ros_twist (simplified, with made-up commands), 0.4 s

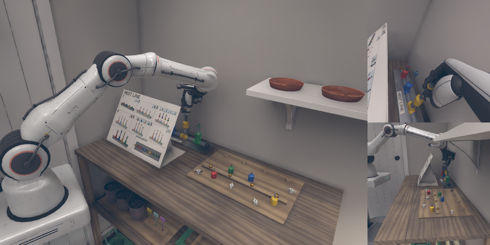R 780 203 185, -2 25 -97, 42 88 22, 7, tips 21 50 176, 34 78 178, 9 78 177, -14 62 79, -31 59 72. Base. Camera 110 -727 639, 52 74 -41, 82 -57 2

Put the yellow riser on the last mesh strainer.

twist: {linear: {x: -0.006, y: 0.001, z: -0.048}, angular: {x: -0.04, y: 0.05, z: 0.00}}
gripper: {position: 0.000}
thumb: {thumb_x: 0.000, thumb_y: 0.000, thumb_z: 0.000}
index: {index_x: 0.000, index_y: 0.000, index_z: 0.000}
middle: {middle_x: 0.000, middle_y: 0.000, middle_z: 0.000}
ring: {ring_x: 0.000, ring_y: 0.000, ring_z: 0.000}
little: {little_x: 0.000, little_y: 0.000, little_z: 0.000}
cmd_vel: {linear: {x: 0.000, y: 0.000}, angular: {z: 0.000}}
